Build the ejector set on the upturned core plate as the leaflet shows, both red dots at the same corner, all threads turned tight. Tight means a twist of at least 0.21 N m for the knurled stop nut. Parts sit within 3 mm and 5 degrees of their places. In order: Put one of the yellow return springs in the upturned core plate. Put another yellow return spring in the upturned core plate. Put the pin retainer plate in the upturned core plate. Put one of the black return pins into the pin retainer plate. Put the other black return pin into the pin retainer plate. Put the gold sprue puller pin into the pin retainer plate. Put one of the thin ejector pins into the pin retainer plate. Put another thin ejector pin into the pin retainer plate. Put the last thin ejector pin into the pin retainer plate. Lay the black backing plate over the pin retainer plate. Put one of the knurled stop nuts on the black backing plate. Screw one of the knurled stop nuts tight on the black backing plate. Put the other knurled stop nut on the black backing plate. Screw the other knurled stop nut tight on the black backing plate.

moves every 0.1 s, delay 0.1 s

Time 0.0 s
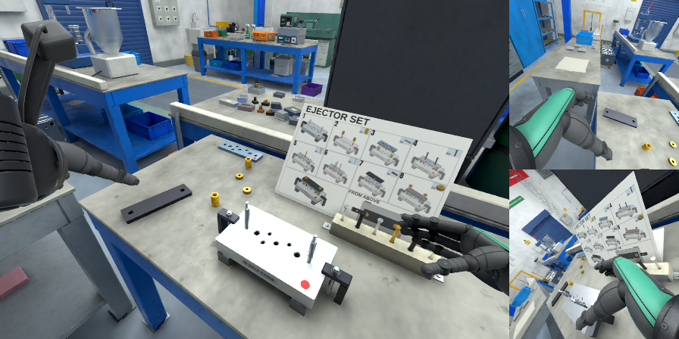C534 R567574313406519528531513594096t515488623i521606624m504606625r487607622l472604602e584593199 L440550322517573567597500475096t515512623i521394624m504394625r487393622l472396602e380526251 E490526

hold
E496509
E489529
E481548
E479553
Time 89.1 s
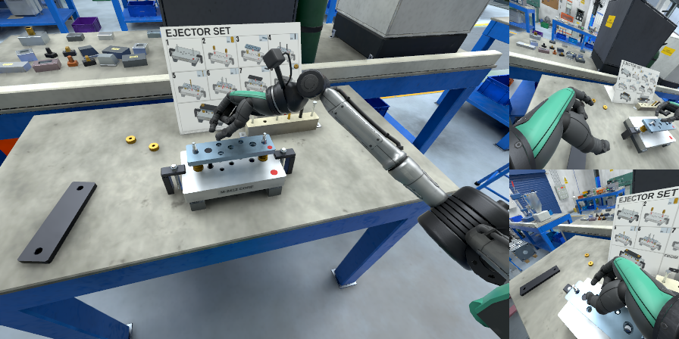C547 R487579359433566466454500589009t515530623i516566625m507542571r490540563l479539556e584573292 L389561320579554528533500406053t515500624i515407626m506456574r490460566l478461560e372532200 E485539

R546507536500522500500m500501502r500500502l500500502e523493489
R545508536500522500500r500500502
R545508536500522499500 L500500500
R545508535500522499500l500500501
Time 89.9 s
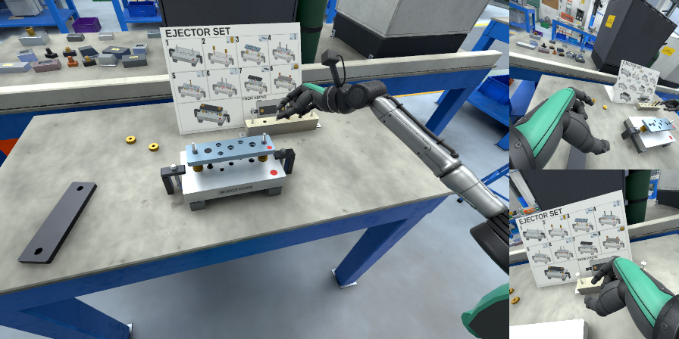C547 R527584392426565514518500598014t515526624i515567625m507543574r490540566l479539560e594570286 L389561320579554528533500406053t515500624i515407626m506456574r490460566l478461560e372532200 E485539

R543508536500522499500
R542506536500521499500
R532505527500517500500
R515502513500509500500
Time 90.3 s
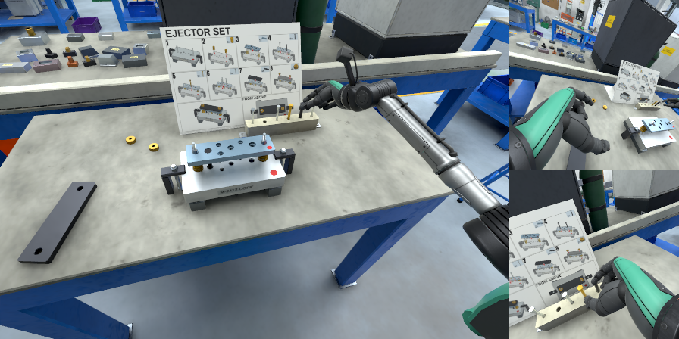C547 R546587408433566535547500588014t515526624i515567625m507543574r490540566l479539560e591571288 L389561320579555528533500406053t515500624i515407626m506456574r490460566l478461560e372532200 E485539

R504501504
R500500501501501499500
R499500500
hold
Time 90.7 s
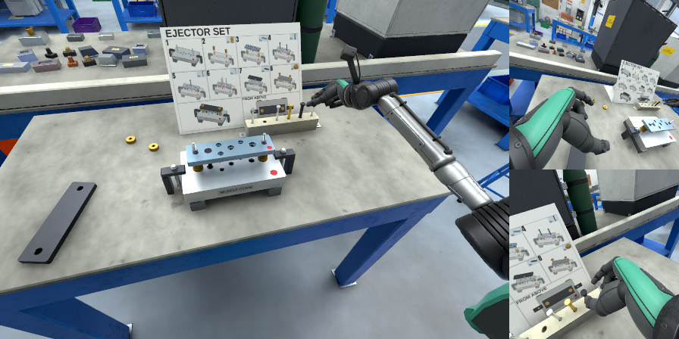C547 R548588410436566539552500586014t515526624i515567625m507543574r490540566l479539560e590571289 L389561320579554528533500406053t515500624i515407626m506456574r490460566l478461560e372532200 E485539

hold
hold
R492505503
R486510506499499500500
R487510506
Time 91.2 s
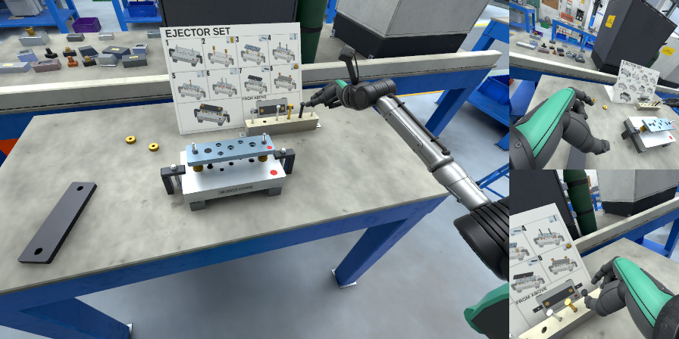C547 R546590411435566539552500586014t515526624i515567625m507543574r490540566l479539560e588572290 L389561320579555528533500406053t515500624i515407626m506456574r490460566l478461560e372532201 E485539

R492506504
R497503501
hold
hold
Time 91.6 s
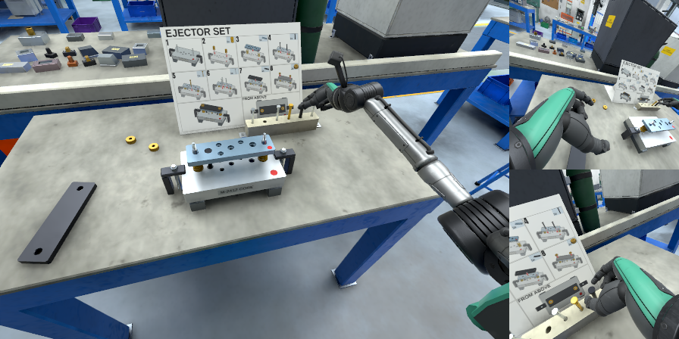C547 R543592412435566538551500586014t515526624i515567625m507543574r490540566l479539560e586573291 L389561320579554528533500406053t515500624i515407626m506456574r490460566l478461560e372532200 E485539

R500499500
Rt500502500i500498500
Rt500504500i500495500
hold
Rt500503500i500495500
Rt500503500i500495500
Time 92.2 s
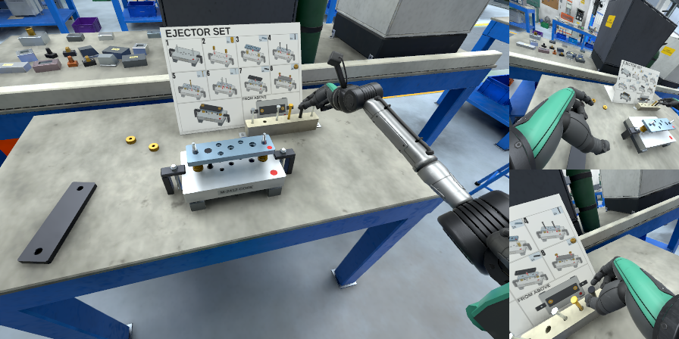C547 R543592412435566538551500586009t515529624i515563625m507543574r490540566l479539560e586572291 L389561320579554528533500406053t515500624i515407626m506456574r490460566l478461560e372532200 E485539

Rt500503500i500495500
Rt500503500i501495500
Rt500501500i500497499
Rt501507498i502492497m500500498r500500499l500500499
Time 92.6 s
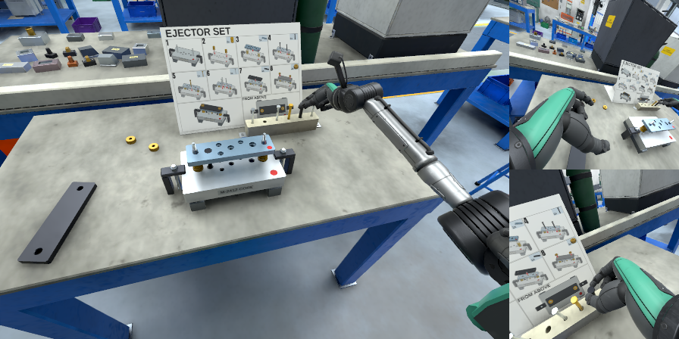C547 R543592412435566538551500586005t515531624i516559626m507543574r490540566l479539560e586572291 L389561320579554528533500406053t515500624i515407626m506456574r490460566l478461560e372532200 E485539

Rt501513496i502487495m500500497r500500497l501500497
Rt501516495i502486495m500500497
Ri502485495m500500497r500500497l501501497
Rm500500497r500500497
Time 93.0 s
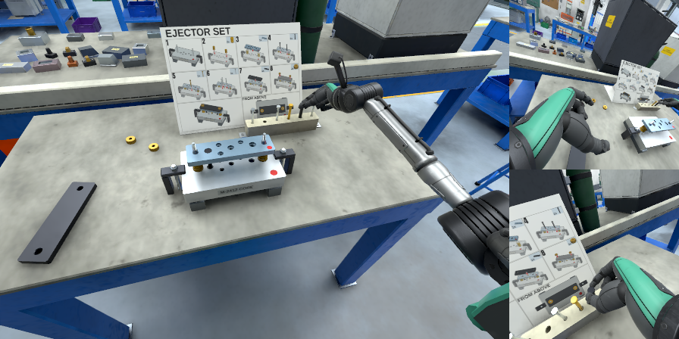C547 R543592412435566538551500586003t515532624i516558625m507544571r490540563l479539557e586572291 L389561320579554528533500406053t515500624i515407626m506456574r490460566l478461560e372532200 E485539

Rt502515495m500500497r500500497l500500498
Rm500500497r500500497l500500498
R500499500
R500496500m500500497r500501497l500501498
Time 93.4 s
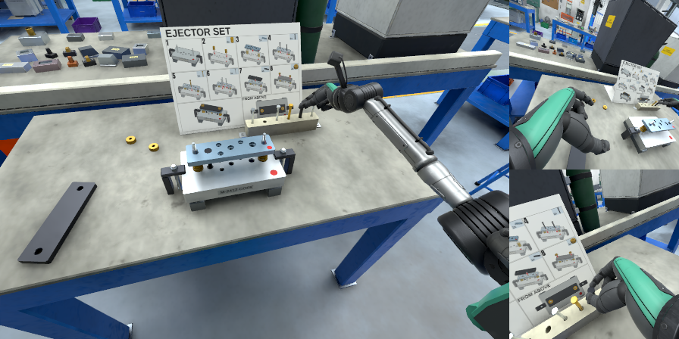C547 R543592412435566538551500586003t515533624i516557626m507544567r490540560l479540554e586572291 L389561320579554528533500406053t515500624i515407626m506456574r490460566l478461560e372532200 E485539

R500491500e504496501
R501482500m500500497l500501498e505493503
R500474499m500501498r499501499e504492503
R499466498500498500500e504489504
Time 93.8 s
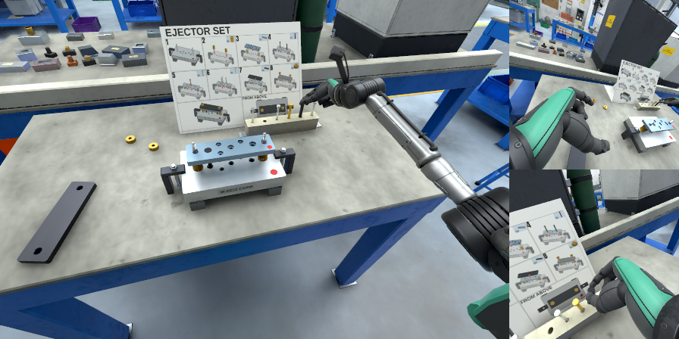C547 R543586412435566538551500586003t515533624i516558626m507544564r490541557l478541552e587570292 L389561320579554528533500406053t515500624i515407626m506456574r490460566l478461560e372532200 E485539

R496462495500495500500e505487505
R494457492500491500500t503515495m500500499r500501499e507485505
R492452488500488500500
R490450486500486500500
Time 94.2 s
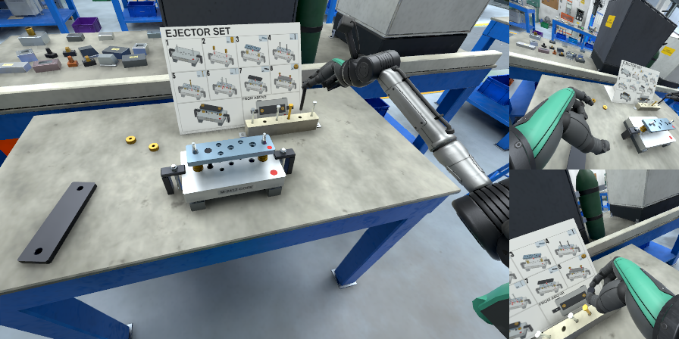C547 R541569409432566532543500590003t515533624i516558626m507545563r490542556l478541551e590564294 L389561320579554528533500406053t515500624i515407626m506456574r490460566l478461560e372532200 E485539

R489449486500485500500
R489450485500485501500
R488453484500484501500
R485461480500483500500
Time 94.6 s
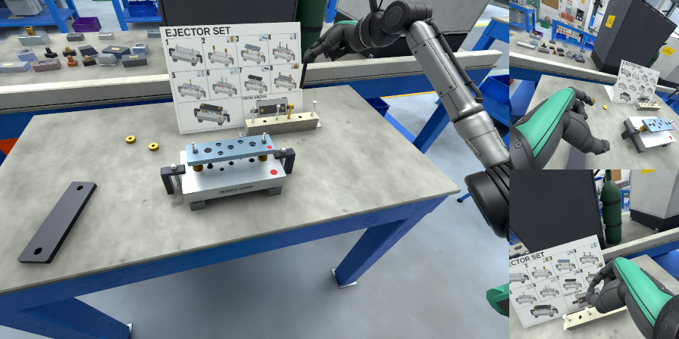C547 R536548402426566517523500597003t515533624i516558626m507545563r490542556l478541551e589556299 L389561320579554528533500406053t515500624i515407626m506456574r490460566l478461560e372532200 E485539

R482469477500482500500
R480479474500482500500
R479487472500482500500
R478494470500481501500
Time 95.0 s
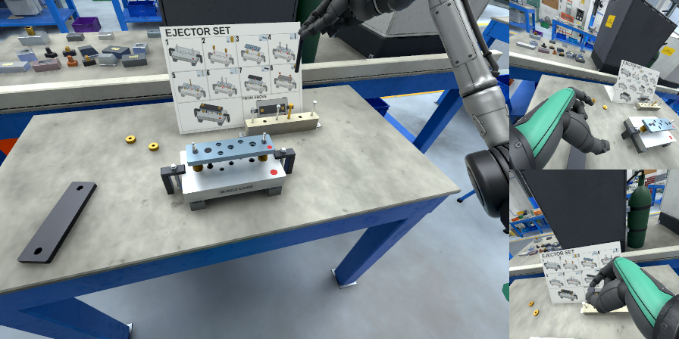C547 R526536389425566495493500600003t515533624i516558626m507545563r490542556l478541551e587553301 L389561320579554528533500406053t515500624i515407626m506456574r490460566l478461560e372532200 E485539

R477498469500481501500
R477503470499482500500
R478508470499482500500
R478516471500481501500
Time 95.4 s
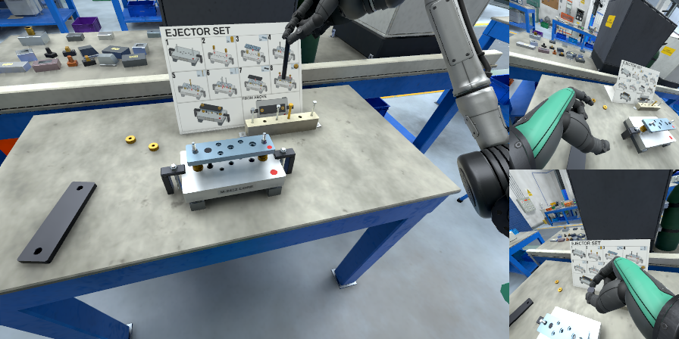C547 R517537377429566477469500595003t515533624i516558626m507545563r490542556l478541551e585556301 L389561320579554528533500406053t515500624i515407626m506456574r490460566l478461560e372532200 E485539

R479523472500481501500
R481532475499482500500
R482539476499483500500
R482542477500484500500e495517493
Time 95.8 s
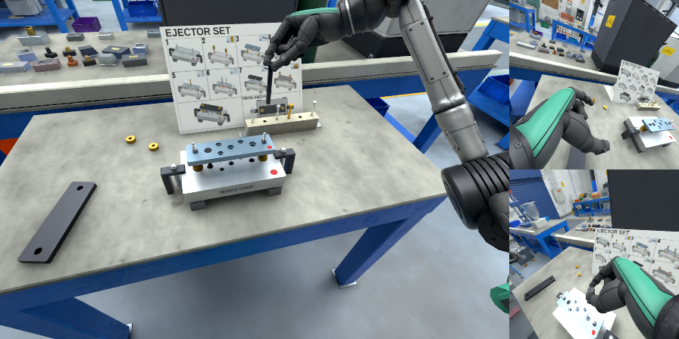C547 R508551363439566456442500582003t515533624i516558626m507545563r490542556l478541551e582563299 L389561320579554528533500406053t515500624i515407626m506456574r490460566l478461560e372532200 E485539

R484539479500485500500e495515494
R490524487500490501500
R496509495
hold
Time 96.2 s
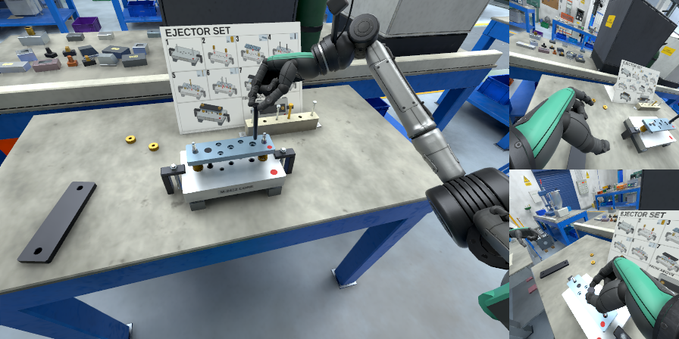C547 R503562357445565448431500572003t515533624i516558626m507545563r490542556l478541551e580568298 L389561320579554528533500406053t515500624i515407626m506456574r490460566l478461560e372532200 E485539

R501500500
hold
hold
hold
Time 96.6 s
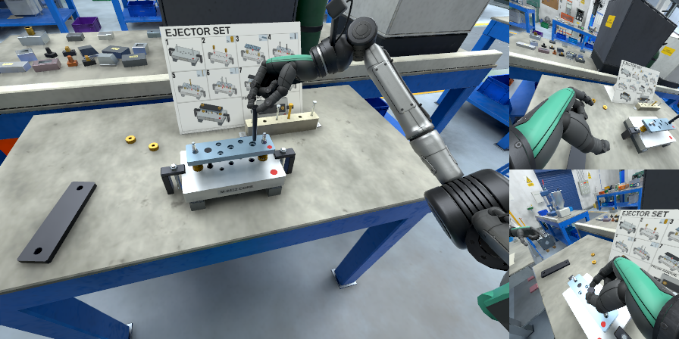C547 R503562357445565448431500572003t515533624i516558626m507545563r490542556l478541551e580568298 L389561320579554528533500406053t515500624i515407626m506456574r490460566l478461560e372532200 E485539

R499503500
R498506500
R498508499
R499508499t502514496i503485494
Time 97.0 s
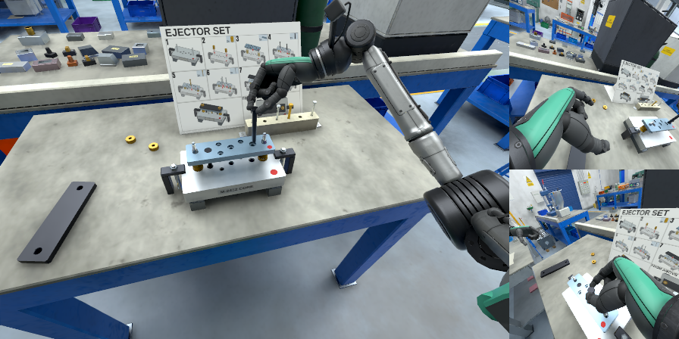C547 R503564357445566448431500572003t515533624i516558626m507545563r490542556l478541551e580569297 L389561320579554528533500406053t515500624i515407626m506456574r490460566l478461560e372532200 E485539

R499507500
R500505500
R500504500
R501503500
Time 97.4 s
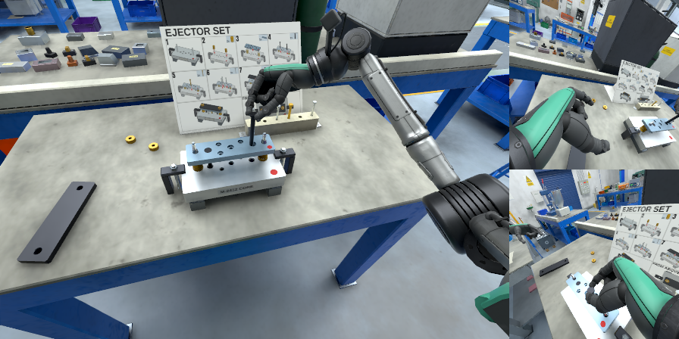C547 R502567357445565448431500572004t516532624i517557625m507545563r490542556l478541551e580570296 L389561320579554528533500406053t515500624i515407626m506456574r490460566l478461560e372532200 E485539

hold
hold
hold
R500499500
R500496500
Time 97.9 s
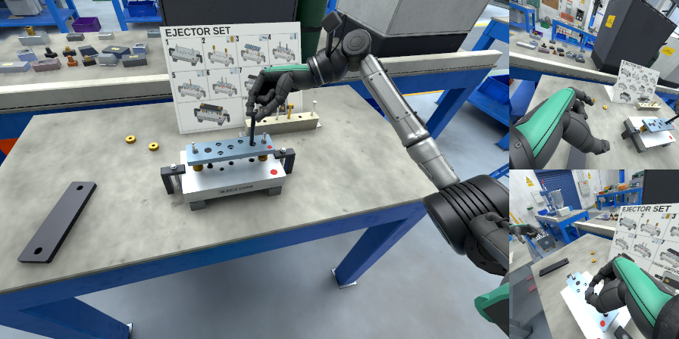C547 R503567358445565448431500572004t516532624i517557625m507545563r490542556l478541551e580570297 L389561320579554528533500406053t515500624i515407626m506456574r490460566l478461560e372532200 E485539

R500495500
R500494500
R500495499
R500496499
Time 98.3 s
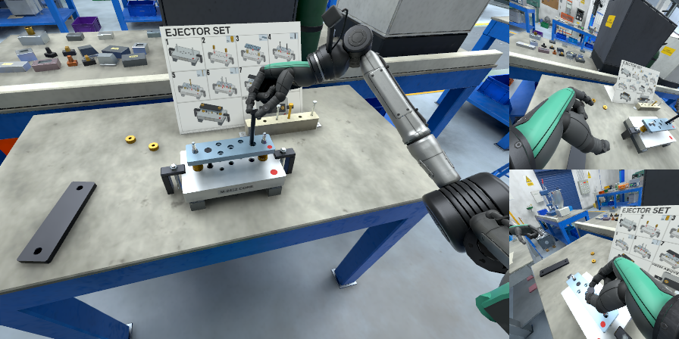C547 R502565357445566448431500572004t516532624i517557625m507545563r490542556l478541551e580569297 L389561320579554528533500406053t515500624i515407626m506456574r490460566l478461560e372532200 E485539

hold
hold
hold
hold
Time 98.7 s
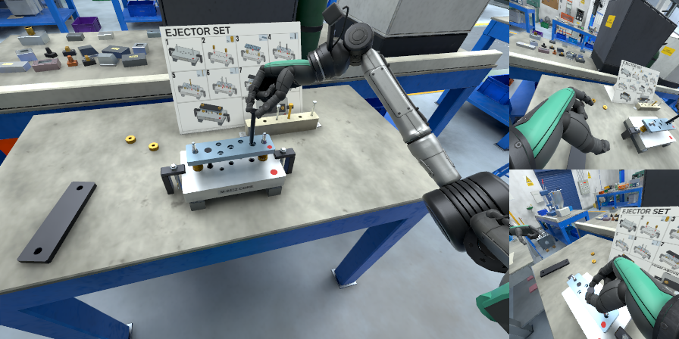C547 R502564357445566448431500572004t516532624i517557625m507545563r490542556l478541551e580569297 L389561320579554528533500406053t515500624i515407626m506456574r490460566l478461560e372532200 E485539

hold
R502501500
R504502500
R503504500
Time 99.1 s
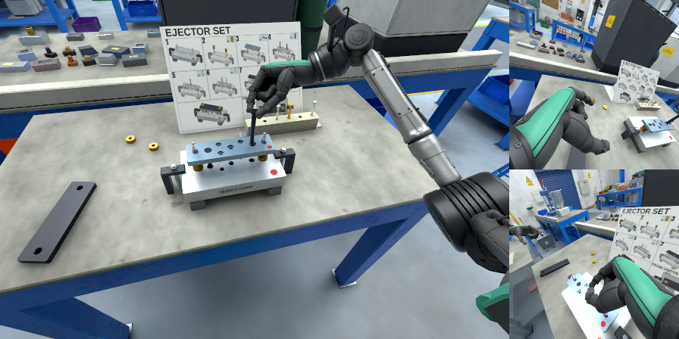C547 R503565357445566448431500572004t516532624i517557625m507545563r490542556l478541551e581569297 L389561320579554528533500406053t515500624i515407626m506456574r490460566l478461560e372532200 E485539

R501505499
R500505499t503516495
R500504500
R500503500
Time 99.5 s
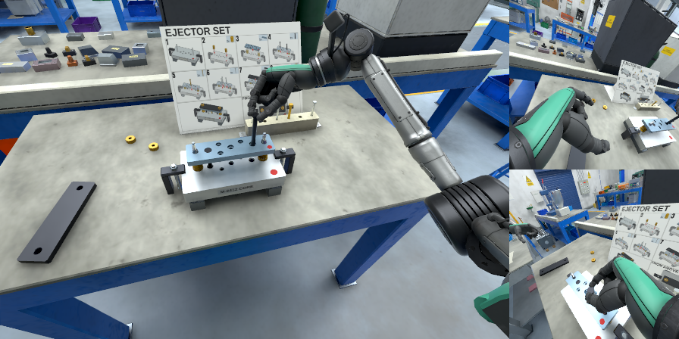C547 R504567357445566448431500572004t516532624i517557625m507545563r490542556l478541551e581570296 L389561320579554528533500406053t515500624i515407626m506456574r490460566l478461560e372532200 E485539

R500502500
hold
hold
hold
R498504500
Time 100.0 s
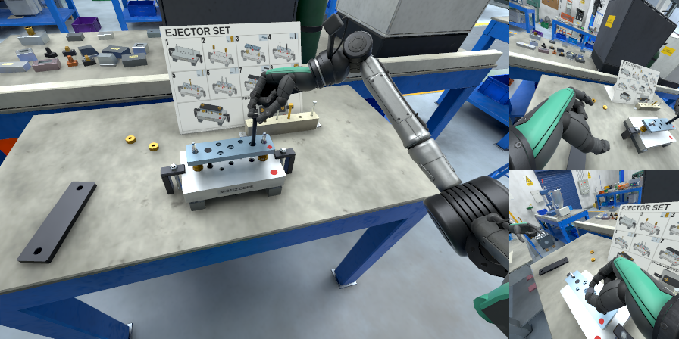C547 R503568357445566448431500572004t516532624i517557625m507545563r490542556l478541551e581570296 L389561320579554528533500406053t515500624i515407626m506456574r490460566l478461560e372532200 E485539

R496509500
R497514500
R500517500
R501519499
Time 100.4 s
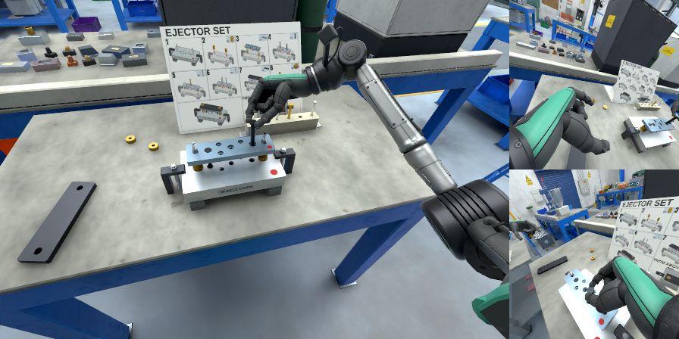C547 R503573358446566448431500572004t516532624i517557625m507545563r490542556l478541551e580572295 L389561320579554528533500406053t515500624i515407626m506456574r490460566l478461560e372532200 E485539

R500519499
R500519500
R500518500
R500514500
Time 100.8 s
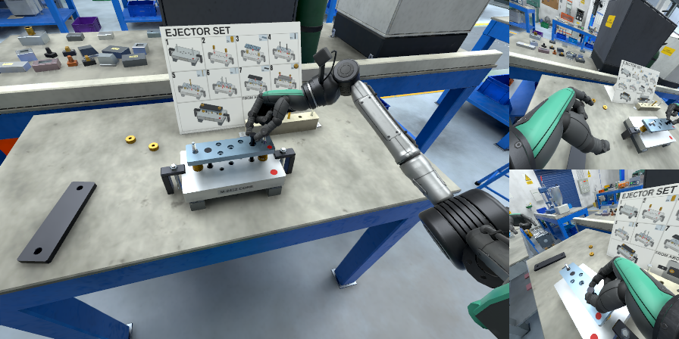C547 R503582358446566448431500572004t516532624i517557625m507545563r490542556l478541551e580575293 L389561320579554528533500406053t515500624i515407626m506456574r490460566l478461560e372532200 E485539

R500510500
hold
R500501500
hold
